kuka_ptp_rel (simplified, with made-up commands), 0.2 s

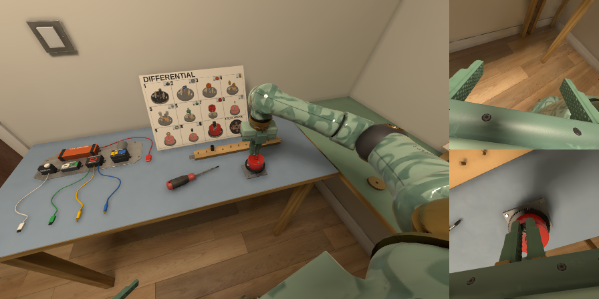R joints 63 54 -54 99 112 -120 -82, 498 -328 880, 1 1 -100, -34 -94 -1, 8. L joints -16 44 -31 113 81 -19 126, 290 134 698, 45 -73 -52, -82 -57 9, 110. Torso joints 286. Base. Camera 160 -36 1323, 63 -32 -71, -45 -89 0

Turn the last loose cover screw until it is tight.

R: PTP_REL {A1 2.09, A2 1.38, A3 -3.22, A4 0.51, A5 -0.24, A6 2.61, A7 24.78}
R: GRIP(6.0)
